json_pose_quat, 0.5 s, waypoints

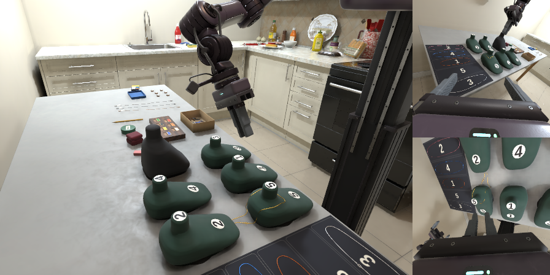R 497 -48 990, -15 47 -87, -13 -88 -45, 16. L 300 322 939, 62 -70 -36, -68 -71 21, 110. Camera 873 353 1247, -49 -75 -45, -84 54 2
{"right": {"position": [0.497, -0.048, 0.990], "rotation": [0.238, -0.966, 0.045, 0.090], "gripper": 0.016}, "left": {"position": [0.300, 0.322, 0.939], "rotation": [0.289, 0.784, -0.252, 0.489], "gripper": 0.110}}

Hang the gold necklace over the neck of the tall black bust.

{"right": {"position": [0.516, -0.021, 0.995], "rotation": [0.209, -0.958, 0.099, 0.170], "gripper": 0.013}, "left": {"position": [0.301, 0.322, 0.939], "rotation": [0.288, 0.783, -0.253, 0.489]}}
